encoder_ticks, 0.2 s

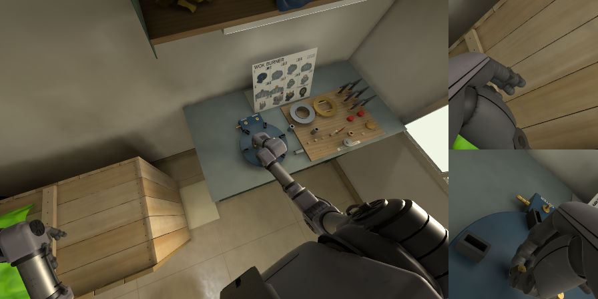R joints -9 13 87 5 -42 14, 421 -375 64, -1 1 -100, 98 -18 -1, 4, tips 15 36 125, 21 56 126, 5 54 125, -12 42 56, -28 40 51. L joints 12 37 99 23 -105 0, 410 524 292, -54 21 -81, -84 -13 52, 96, tips 15 12 123, 26 -105 124, 5 -106 125, -16 -106 122, -40 -102 103. Torso joints 786. Base. Camera 208 -29 943, 31 -19 -93, -53 -85 0
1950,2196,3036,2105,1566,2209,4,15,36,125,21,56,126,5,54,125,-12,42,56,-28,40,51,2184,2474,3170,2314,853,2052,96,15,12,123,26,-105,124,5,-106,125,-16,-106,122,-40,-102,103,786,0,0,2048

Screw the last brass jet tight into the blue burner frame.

1975,2118,2982,1792,1498,2625,0,17,51,120,20,47,123,5,48,123,-12,42,56,-27,40,51,2184,2473,3169,2314,853,2051,96,15,12,123,26,-105,124,5,-106,125,-16,-106,122,-40,-102,103,786,0,0,2048
